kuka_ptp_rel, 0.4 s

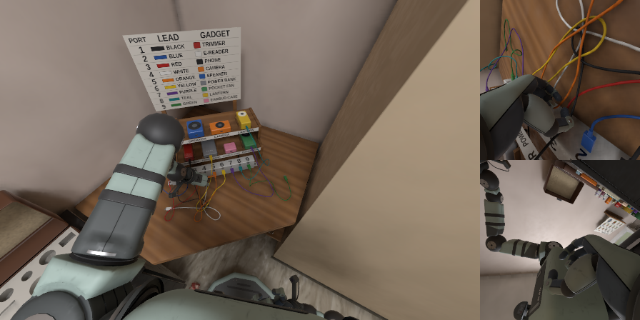R joints -14 49 120 112 18 -70 31, 151 -53 982, 33 26 91, -35 93 -14, 14, tips 15 21 91, 14 58 92, 6 36 62, -9 34 55. L joints 107 -3 -27 97 -43 14 -94, 517 270 836, 40 38 -84, -16 93 34, 7, tips 14 -25 90, 15 -54 92, 5 -36 63, -8 -34 55. Torso joints 784. Base. Head 9 50. Camera 130 12 1513, 63 10 -77, 15 -99 0

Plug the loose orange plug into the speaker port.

R: GRIP(14.0)
L: PTP_REL {A1 -0.35, A2 0.07, A3 0.10, A4 -0.36, A5 0.12, A6 0.05, A7 0.09}
L: GRIP(5.4)
L: SET_thumb({thumb_x 0.1, thumb_y -2.6, thumb_z -0.5})
L: SET_index({index_x 0.0, index_y 2.6, index_z 0.3})
